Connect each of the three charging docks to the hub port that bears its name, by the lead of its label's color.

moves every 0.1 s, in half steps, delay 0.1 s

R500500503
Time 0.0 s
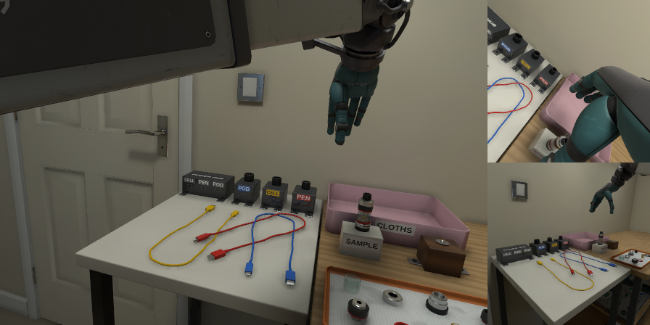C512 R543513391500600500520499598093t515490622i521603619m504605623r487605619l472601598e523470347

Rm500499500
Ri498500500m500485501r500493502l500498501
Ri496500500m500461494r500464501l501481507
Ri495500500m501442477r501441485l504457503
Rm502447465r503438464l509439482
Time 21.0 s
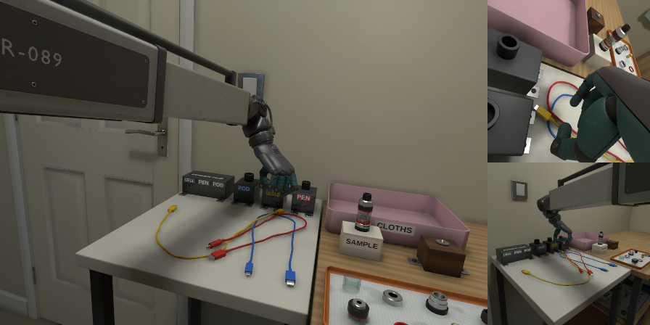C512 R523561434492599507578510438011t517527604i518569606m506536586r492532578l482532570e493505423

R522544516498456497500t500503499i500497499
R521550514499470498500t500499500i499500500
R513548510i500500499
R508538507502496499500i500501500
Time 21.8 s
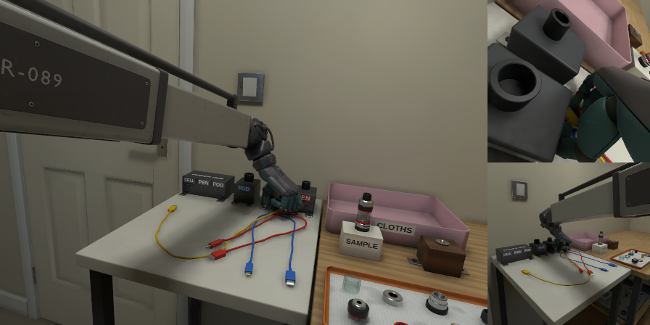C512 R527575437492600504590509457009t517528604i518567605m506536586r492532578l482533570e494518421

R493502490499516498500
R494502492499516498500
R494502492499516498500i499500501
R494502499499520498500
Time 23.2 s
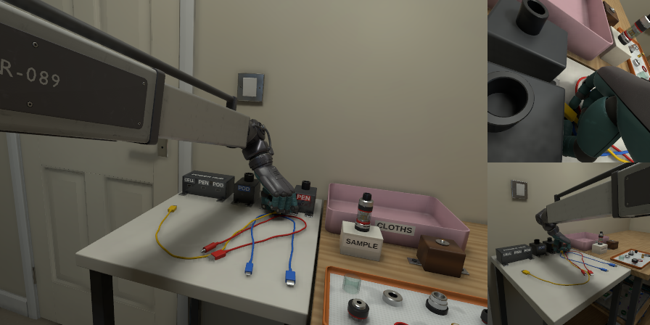C512 R525575436495600503577506436004t517531604i518564604m506536586r492532578l482533570e494519426

Rt500502500i500496499
Rt500502500i500496499
Rt500503500i501495499
Rt500500499i500499499
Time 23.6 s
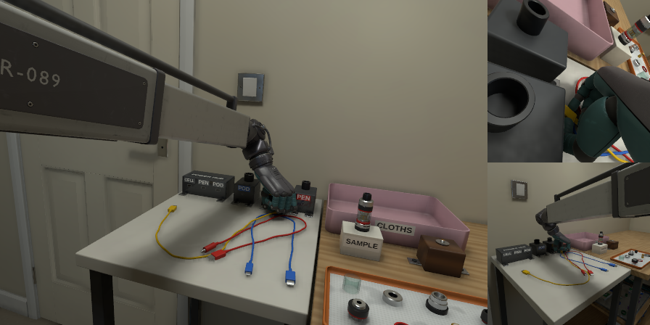C512 R525575436495600503577506436000t517533604i519560604m506536586r492532578l482533570e494519427

Rt501502498i501497498m500499498r500499497l501499498
Rt501504497i501496497m500498496r500499496l501499496
Rr500499496l502499496
Rt500505498i501494498m501498496r500499496l502500496
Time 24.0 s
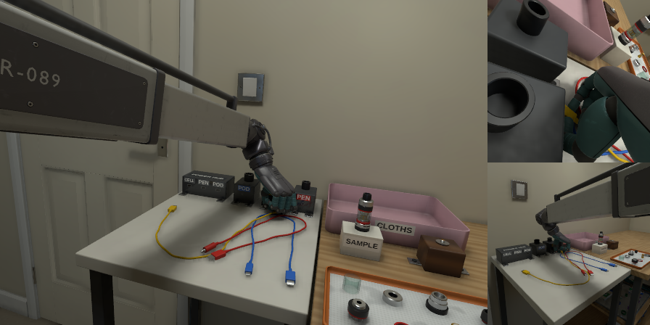C512 R525575436495600503577506436000t518535603i519559603m506535585r492531576l482532568e494519426

Rm501498496r500499496l502500496
Rm500499496r500499496l501499496
Ri501494497m500499496r500499496l501499496
Rm500499496r500499496l500499496
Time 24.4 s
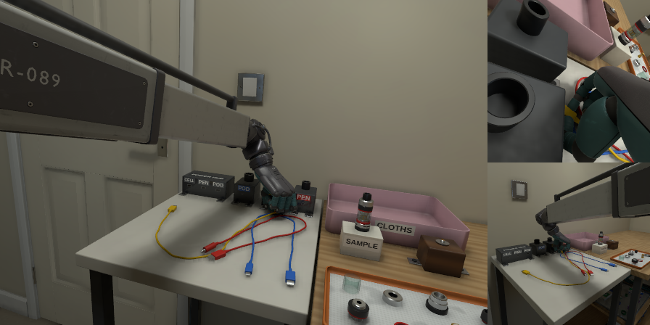C512 R525575436495600503577506436000t518536604i519559604m507533580r492530572l484531563e494519426

R500494500m500499496r500499496
R500488500m500499496r500499496l500500497
R500480500m500499496r500500496
R500476500r500500496
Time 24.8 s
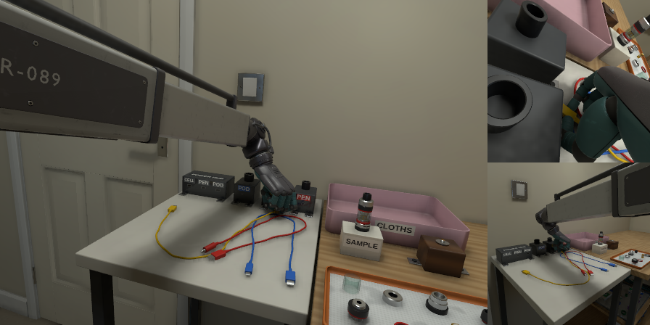C512 R525573436495600503577506436000t518536604i519559604m507532575r492529568l483530559e494518426

R500482500m500500497r500500496
hold
hold
Rm500501498
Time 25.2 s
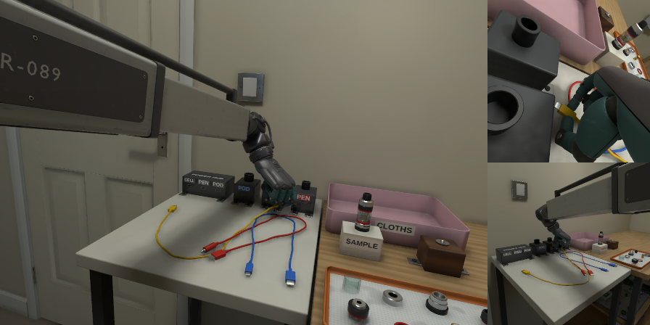C512 R525570436495600503577506436000t518536604i519559604m507532571r492529565l483531557e494515426

hold
R501492502
R500484497
R495478484
R487474467500498500500
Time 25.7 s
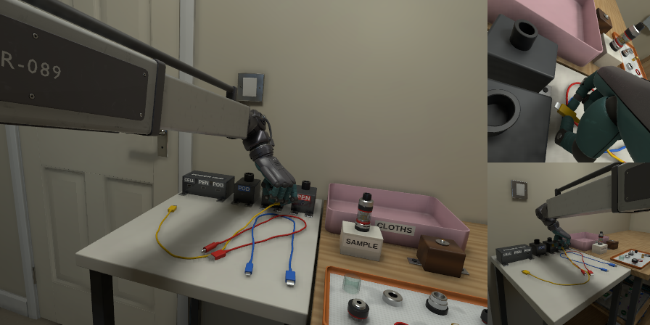C512 R525568435495600503577506436000t518536604i519559604m507532570r492529564l483531557e494513426

R477470447500490500500
R468472434500478500500
R458492439499462498500
R458514454498452497500
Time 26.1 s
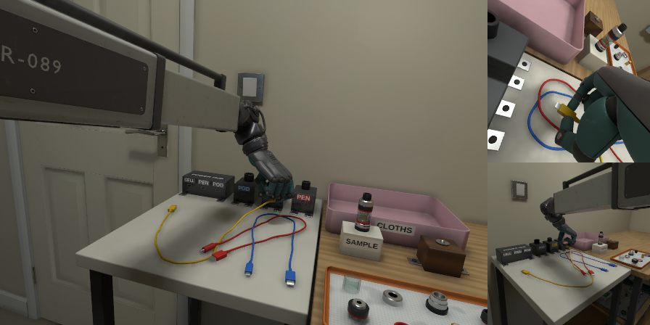C512 R519562424495600503584506446000t518536604i519559604m507532570r492529564l483531557e488508414

R470528480498460497500
R487532502499472498500
R496522508500486500500
hold
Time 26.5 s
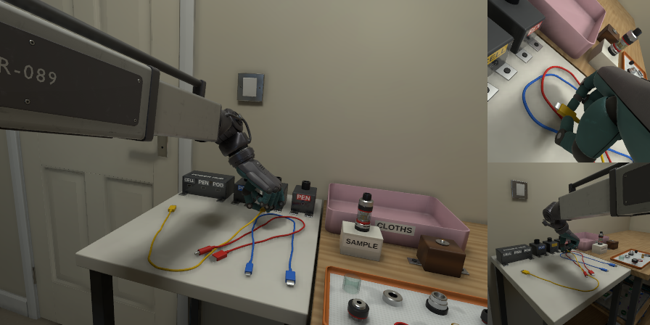C512 R514568420497600501595503470000t518536604i519559604m507532570r492529564l483531557e479512402

R500500503500500500500
R501500502
hold
R501500502i501493496m500500501
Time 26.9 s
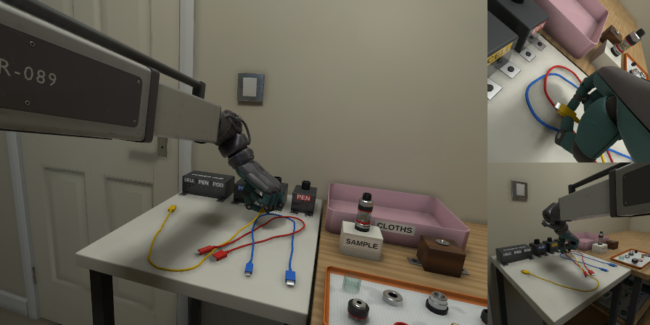C512 R514568420497600501595503470000t518536604i519559604m507532570r492529564l483531557e479513402

R507502520505498506500t501508495i501490493
R517506545509498516500t502510494i502488492
R523506563509498516500t502511494i503487492
R525504569506498511500
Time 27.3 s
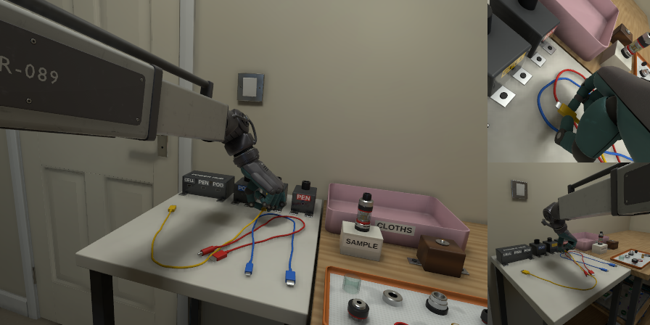C512 R516569426490599505595511472000t518536604i519558603m507532570r492529564l483531557e482513404

R520504560504500505500
R515502544
R507500522
R503500508
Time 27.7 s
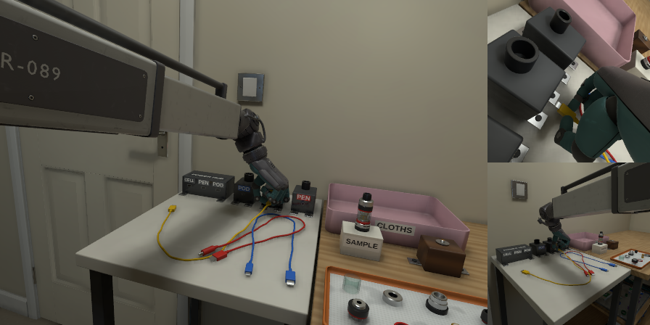C512 R519569438487599506595515472000t519536604i519558604m507532570r492529564l483531557e488512415

hold
hold
R502500503495494496500
R504500509490490493500
R506500511492492493500
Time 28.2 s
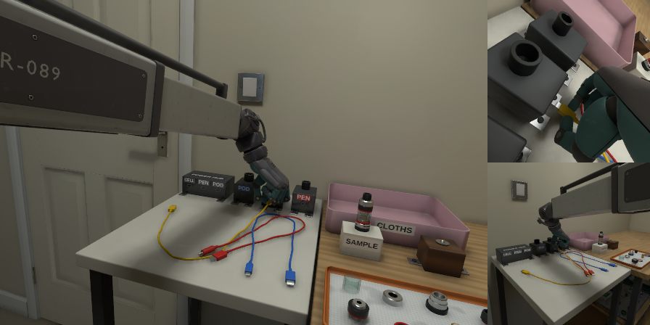C512 R520569438487599505595513474000t519536604i519558604m507532570r492529564l483531557e488513417

R504500509
R502500509500502497500t501512493
R500502510500506497500
R500502510500508497500
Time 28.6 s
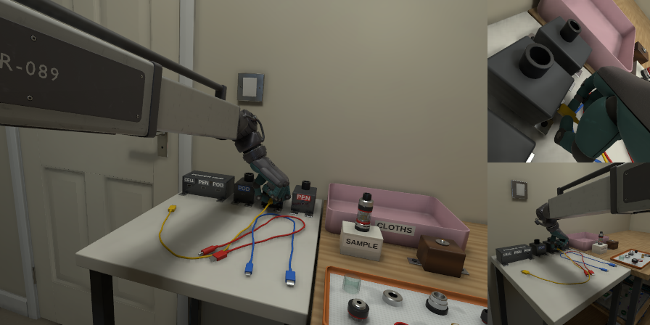C512 R521569440491600502597509476000t518536604i519558604m507532570r492529564l483531557e488513420

R502500509503506498500
R503500508
R502500506500502500500
hold
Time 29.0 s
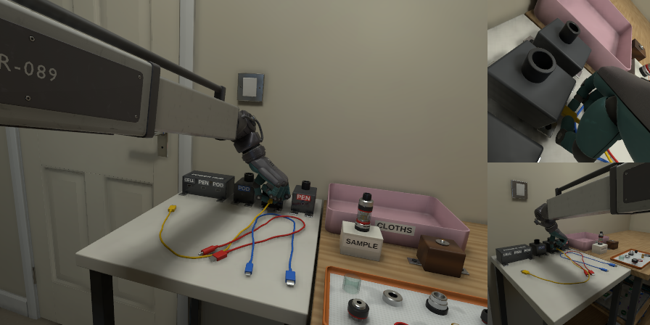C512 R521570441493600503596508472000t517536604i519558604m507532570r492529564l483531557e487514421

hold
R501500504500500503500t502514491i503486490
R499500506499502506500t504521485i505479484m500500501
R500500507499504506500t504524483i506478481
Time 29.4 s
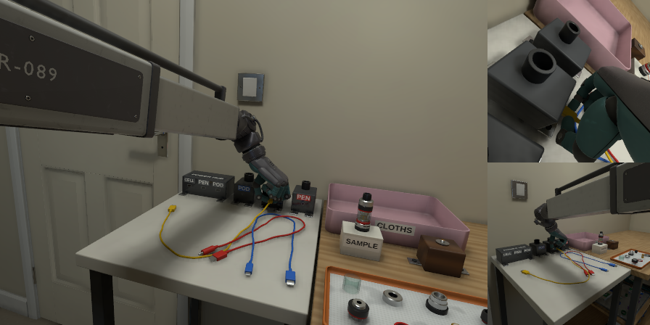C512 R521570441492600503595509471000t517536604i519558604m507532570r492529564l483531557e488514422

R502500509501504504500i506477481m501500500
R502500509502502506500t505524483m500500499
R501502512503502508500
R501502512500502500500
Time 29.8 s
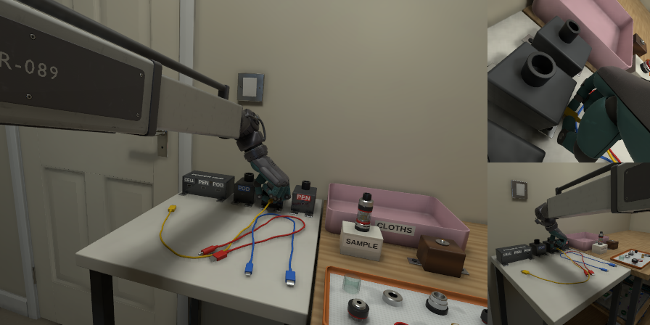C512 R521569442488599504594512468000t516537603i519558604m507532571r492529564l483531557e490513423

R500500513497502490500
R500502513495500486500
R500502513495500486500
R500502513498500494500
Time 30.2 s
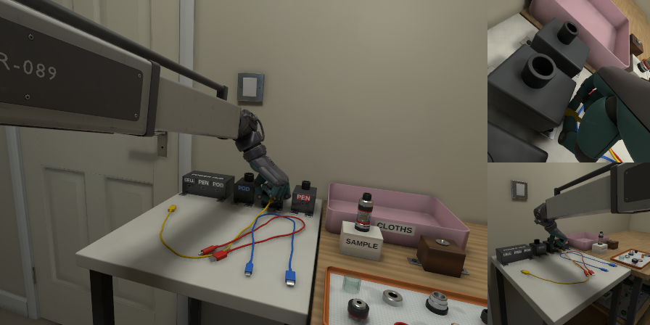C512 R521569442493600503594508466000t515537603i519558604m507532570r492529564l483531557e488514424

R500502513501498504500
R501500512502498509500
R501500512
hold
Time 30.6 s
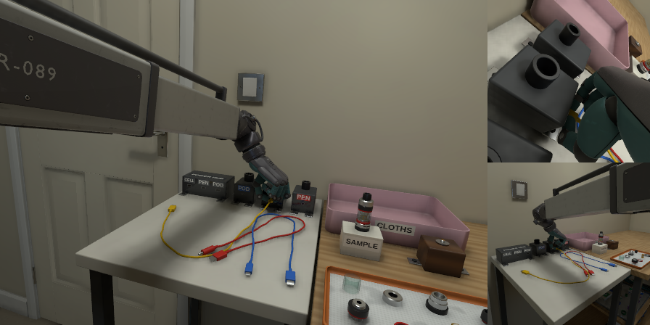C512 R521570443493600503594508466000t516537604i519558604m507532570r492529564l483531557e488514425

R501502512501498502500
hold
hold
R499500506t505519488i504482487
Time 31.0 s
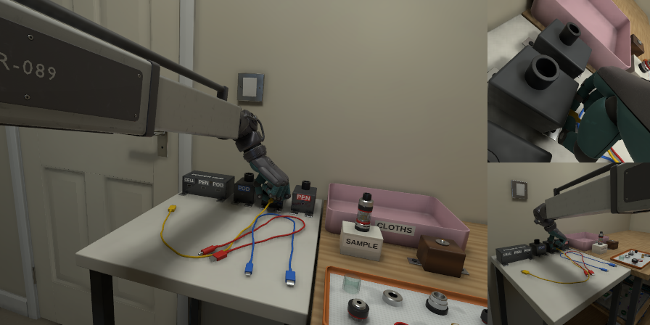C512 R521570443492600504594509466000t515537604i519558604m507532570r492529564l483531557e489514424

R497500500t502507496i501493496r500500499
Rt499500500i500501500r500500501l501500500
Rt499499500r499500500l500500499
R498500501498500501500r500500499l499500500
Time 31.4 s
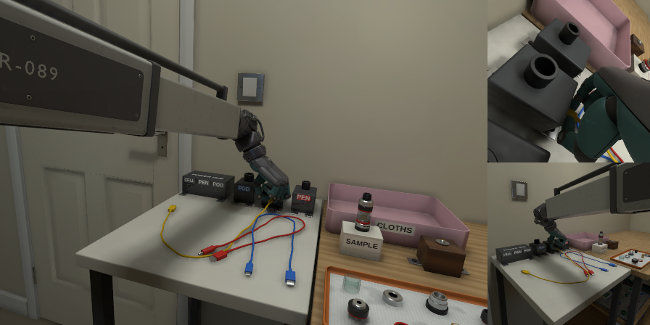C512 R521569443492600504594509467000t516537604i519560604m507532570r492529565l483531557e488514424

R499498498t500498500i500499500r500500499l500500501
R498490494t500496500i500501500l500500501
R496480488t500492499i499506500m500500503r500500503l500500502
R492466473t501490501i498510500m500501510r500499505l500501509
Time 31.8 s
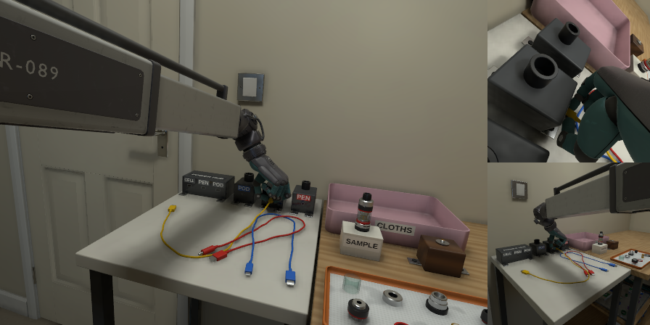C512 R521569442491600504594510467000t515535604i518562605m507532570r492529565l483530557e488513423

R489458458500496500500t502494501i499508500m500503513r499502509l500500507
R486458442500480500500t502497500i500503500m500502511r499502507l500501509
R485464434500462500500m499503508r499501504l500501506
R485472434500446500500i500499500m499501503r500501503l500501506
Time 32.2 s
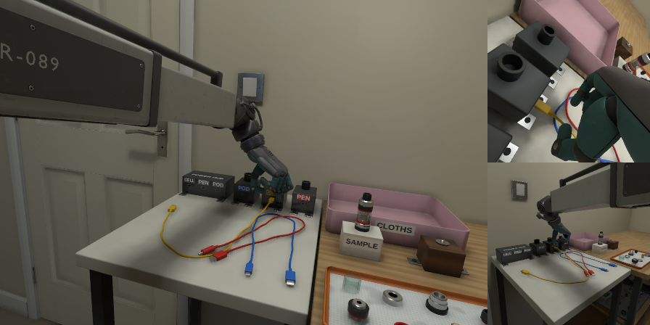C512 R518561434491600503596510473012t517526605i517570605m507534582r492530573l482531564e485506413

R488480438498436501500m500501503r500501503l500501502
R489486443498432501500m500501502l500501502
R490488447500432500500l500501502
R490492450501430502500r500500501
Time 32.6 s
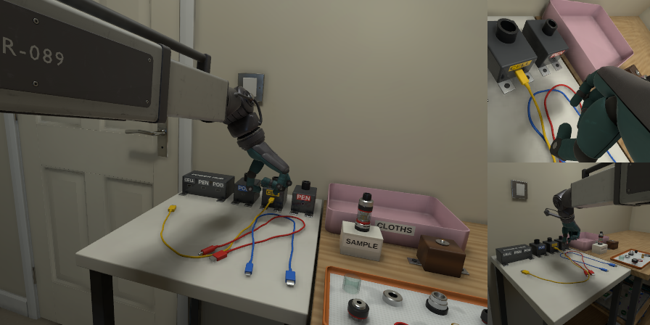C512 R515556420490600498598510517012t517526604i517570605m506535586r492531577l482532569e483501390

R489494453500430503500
R489496453498430501500
R491496454500430500500
R491498454501430502500
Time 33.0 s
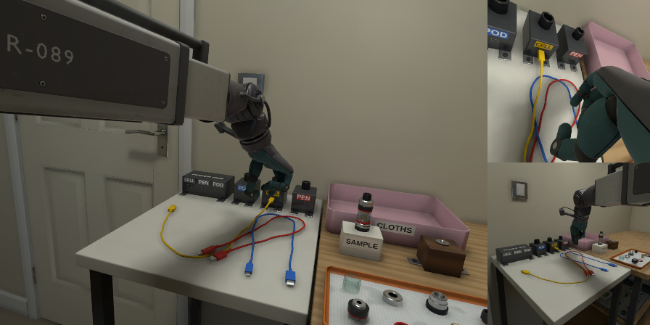C512 R513554409492599493577510563012t517526604i517570605m506536587r492531578l482532570e485499371

R492498456498430501500
R493500458498430501500
R491502459498430501500
R491502459500430503500
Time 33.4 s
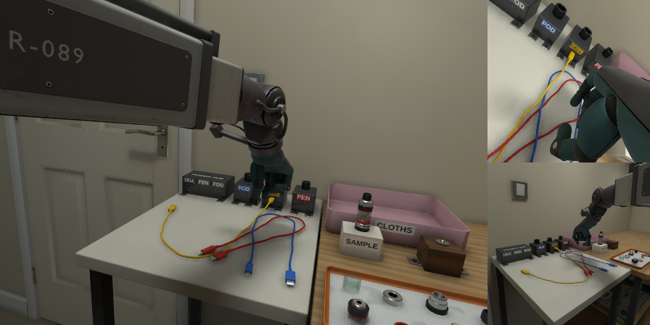C512 R511554399497599490535510593012t517526604i517570605m506536587r492531578l482532570e491499358

R491502462500430503500
R492504463498430501500
R492506463498430501500
R492506463498430501500
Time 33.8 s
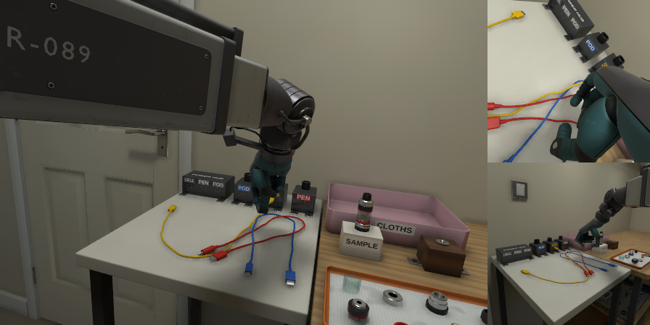C512 R510554391502599490485510598012t517526604i517570605m506536587r492531578l482532570e499499351

R492506463498430501500
R493508465496430501500
R493508468496430501500
R494510469497428502500
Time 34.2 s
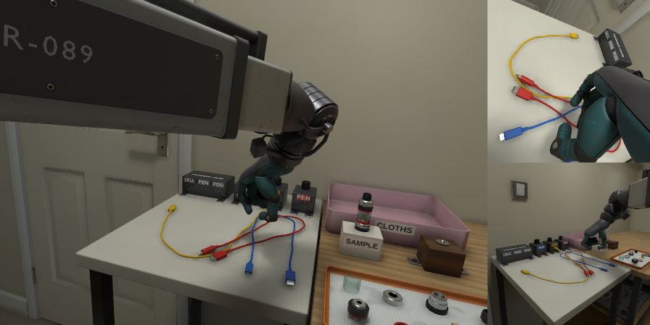C512 R508555383507599492438511578012t517526604i517570605m506536587r492531578l482532570e506500350

R497512472497430502500
R497512477497436500500
R497512482497442500500
R497512490496452501500
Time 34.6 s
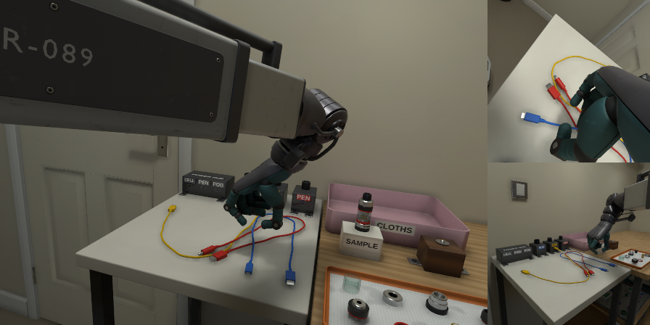C512 R507557377511599497408511539012t517526604i517570605m506536587r492531578l482532570e510502354

R499512496496464501500
R502508499498482501500
R500502500500494500500
R500500500
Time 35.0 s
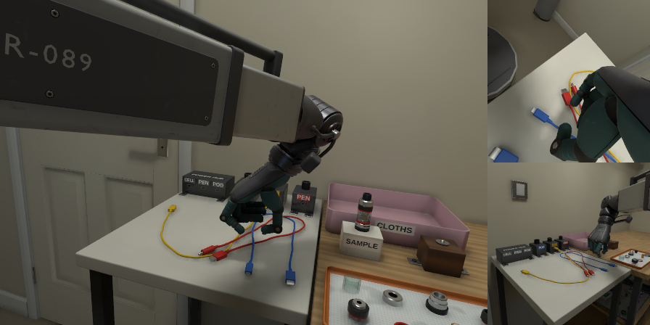C512 R507560375511599499401511513012t517526604i517570605m506536587r492531578l482532570e511504358

hold
R501506502t500502500i500498500
R501528494498502501500i500498499r500500499
R499550486t500507498i501492497m500499497r500499497l501500498
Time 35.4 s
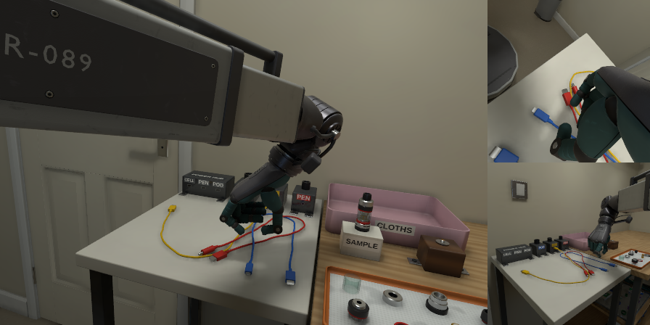C512 R507560375511599499401511512012t517526604i517569605m506536587r492531578l482532570e511504358

R499564486500502500500t500501500i500499500m500501500r500501500l500500501
R497566490t501504499i501495499m500500498r500500498l501500499
R499554496t500498501i499503501m500501502r500501501l500500502
R500536500i500502501
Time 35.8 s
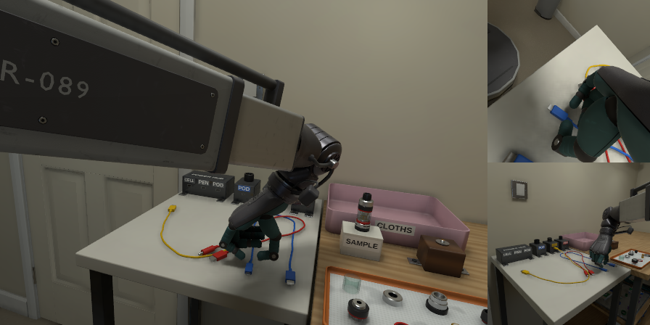C512 R506573372511599498402511514006t517530603i518566604m506536586r492531578l482532570e511515356

R500518500
Ri499505505
Ri498507506
Ri498508507
Rt500501500i498504506
R504514499t500505500i499500504
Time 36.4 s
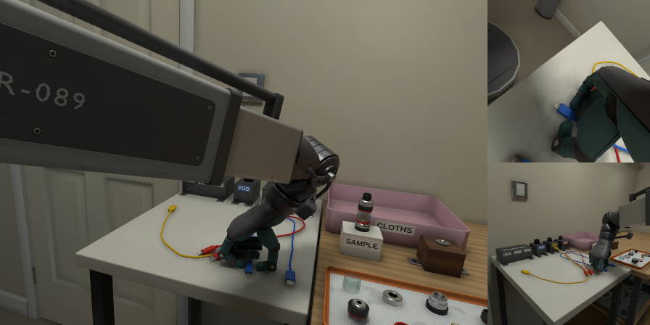C512 R506576372510599498402510514006t517529604i519562601m506536587r492532578l482532571e511518356

Ri499499504
Rt500505500
R503514500t501504501i500499504
Rt501504501i500499503
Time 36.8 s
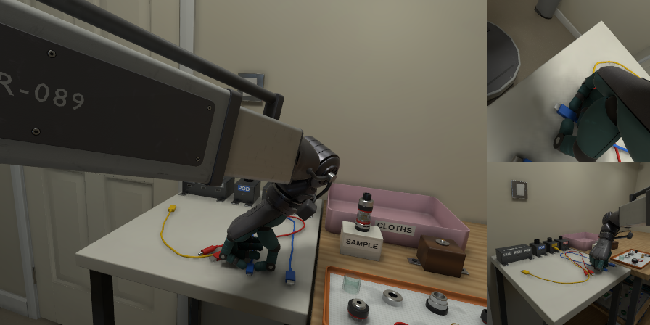C512 R506576372510599498402511514000t517532603i519559600m506536587r492532578l482532571e511518356

Rt501500500i499502503m500500499r500499499l501500500
Rt501502499i499500502m500499497r500499496l501500497
R503512500t501503499i500499502m500498496l502499496
R504500502i500499502m500498496r500499496
